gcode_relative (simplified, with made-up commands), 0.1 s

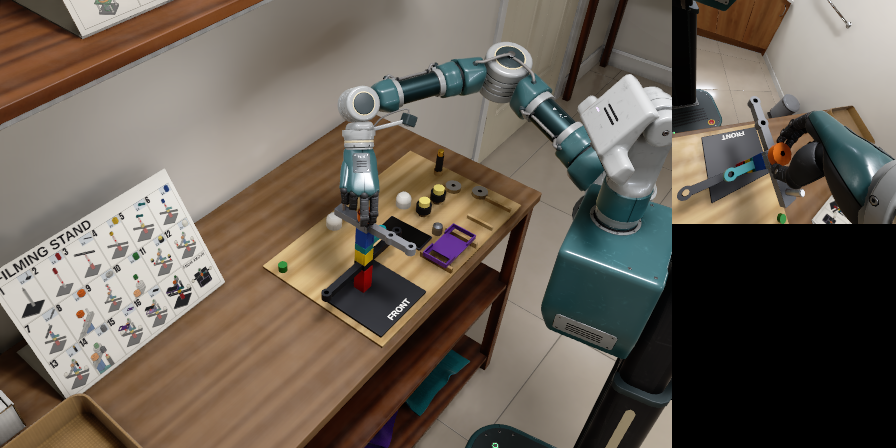R 505 11 245, 1 -1 -100, -54 84 -1, 28, tips 14 24 124, 23 68 125, 6 68 125, -10 41 57, -22 41 52. Base. Camera 53 933 1179, 36 -63 -69, -87 -50 1

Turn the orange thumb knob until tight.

G91 G1 X0.0 Y-0.2 Z-0.8 A0.0 B0.0 C-11.8 S13.7
